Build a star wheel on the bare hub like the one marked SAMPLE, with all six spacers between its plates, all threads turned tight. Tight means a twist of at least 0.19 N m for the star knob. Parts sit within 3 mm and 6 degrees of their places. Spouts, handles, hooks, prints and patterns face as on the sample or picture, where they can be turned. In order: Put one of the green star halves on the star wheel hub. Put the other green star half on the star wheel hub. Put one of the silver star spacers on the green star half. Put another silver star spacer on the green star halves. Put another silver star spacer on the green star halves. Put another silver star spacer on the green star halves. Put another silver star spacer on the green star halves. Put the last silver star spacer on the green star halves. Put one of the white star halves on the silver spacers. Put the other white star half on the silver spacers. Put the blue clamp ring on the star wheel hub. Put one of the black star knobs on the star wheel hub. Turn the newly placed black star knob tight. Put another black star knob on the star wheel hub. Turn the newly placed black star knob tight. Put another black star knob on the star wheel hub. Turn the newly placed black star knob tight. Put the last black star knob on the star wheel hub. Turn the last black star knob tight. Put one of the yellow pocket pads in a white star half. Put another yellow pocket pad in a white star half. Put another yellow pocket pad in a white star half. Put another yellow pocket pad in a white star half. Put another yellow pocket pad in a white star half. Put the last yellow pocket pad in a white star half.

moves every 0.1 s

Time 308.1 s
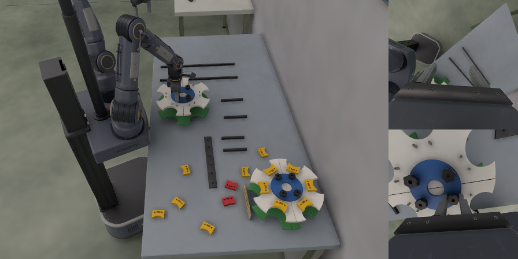C547 R475769554501600500487500401027e436649522 L427705655500600500566500576081e366646606

R499499499500555500500
R499499499500555500500
R499499499500556500500
R499499499500554500500
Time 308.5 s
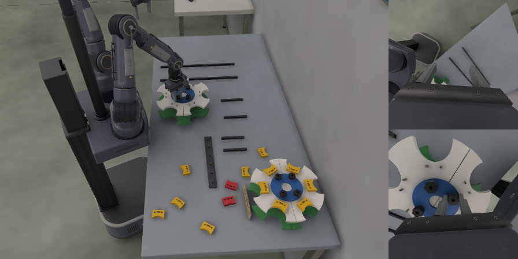C547 R475769554501600499418500443027e427652531 L427705655499600500566500576081e366646606

R499499499500478500500
hold
hold
hold
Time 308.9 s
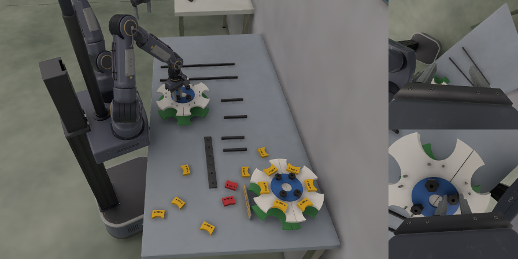C547 R474769554501600499429500429027e429651529 L427705655500600500566500576081e366646606

hold
R499499499500506500500
R499499499500513500500
R499499499500512500500
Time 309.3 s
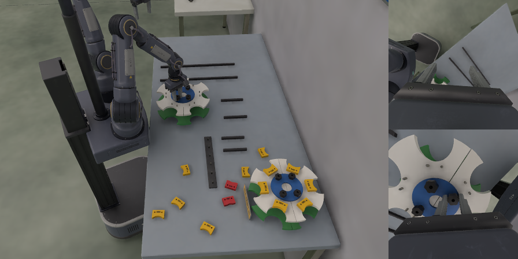C547 R474769554501600499424500435027e428652530 L427705655500600500566500576081e366646606

hold
hold
R500499499501501500511
hold
hold
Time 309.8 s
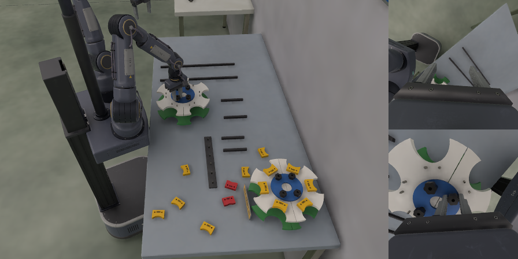C547 R474769554501600499421500438027e428652530 L427705655500600500566500576081e366646606

hold
R499500498500501500500
R499500498
hold
